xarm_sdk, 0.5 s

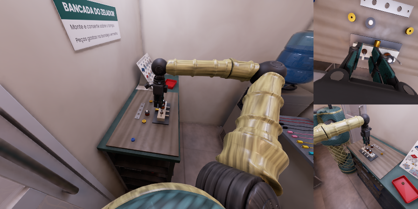R 561 -362 134, 1 1 -100, 66 -75 -1, 28. Head -34 38. Camera 121 -50 544, 65 -44 -62, -56 -83 0
arm.set_servo_cartesian([561.2, -361.8, 134.1, -179.7, -0.7, 41.5])
arm.set_gripper_position(216)
head.move(-34.1, 37.9)

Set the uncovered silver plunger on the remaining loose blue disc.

arm.set_servo_cartesian([556.1, -367.3, 133.4, -179.8, -0.4, 46.7])
head.move(-34.0, 37.9)
